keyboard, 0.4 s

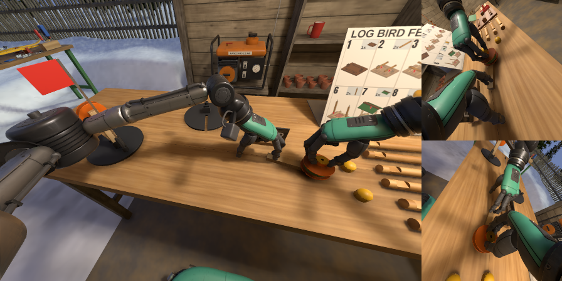R 265 306 211, 0 100 -2, -86 1 50, 19, tips 15 30 124, 24 63 125, 6 64 125, -10 42 57, -22 41 51. L 117 330 256, 2 100 0, -100 2 6, 87, tips 15 4 125, 24 -97 125, 6 -98 125, -10 -40 66, -21 -40 59. Base. Head 11 30. Camera 358, -4 72 69, 100 6 0

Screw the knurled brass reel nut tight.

R> e40 l1 x16 thumb 1 7 -4 index -1 -4 -2 middle 0 -4 -2 L> x1
